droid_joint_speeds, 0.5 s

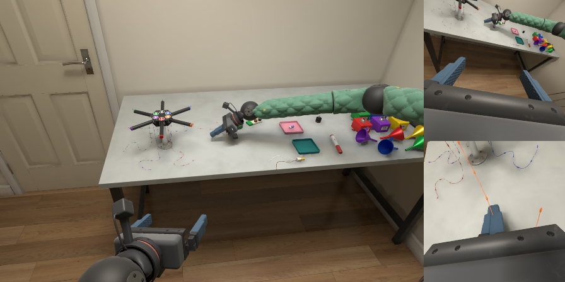R joints 64 41 -81 72 -81 26 -31, 1017 -239 838, 57 56 -60, 70 -72 -1, 0. L joints -1 53 15 130 -79 67 -18, 590 341 1127, 40 -81 -44, -82 -53 22, 110. Torso joints 737. Camera 305 541 1582, 54 -59 -60, -73 -68 1

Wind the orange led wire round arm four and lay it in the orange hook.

[0.30, 0.09, -0.21, 0.26, -0.51, 0.04, 0.83, 1.00, 0.00, 0.00, 0.00, 0.00, 0.00, 0.00, 0.00, 0.00, 0.001]
